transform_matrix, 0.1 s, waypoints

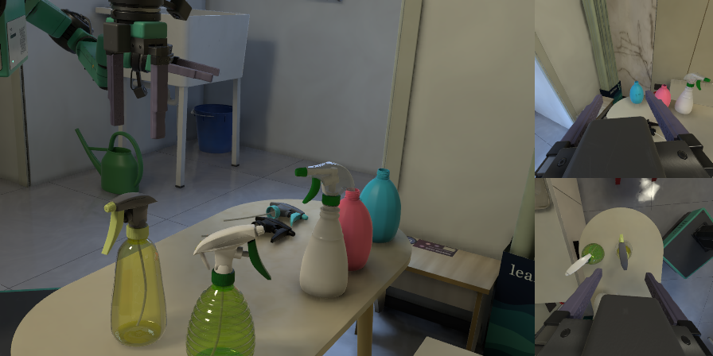R 343 -464 338, -1 0 -100, -58 81 0, 80. L 517 52 329, 94 -30 -17, -31 -95 0, 80. Camera 325 -1291 533, 23 92 -31, 97 -22 6
right matrix: -0.814 -0.581 -0.006 0.343 -0.581 0.814 0.002 -0.464 0.004 0.004 -1.000 0.338; gripper: 0.080
left matrix: 0.165 -0.308 0.937 0.517 -0.051 -0.952 -0.303 0.052 0.985 0.002 -0.173 0.329; gripper: 0.080

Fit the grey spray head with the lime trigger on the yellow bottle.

done
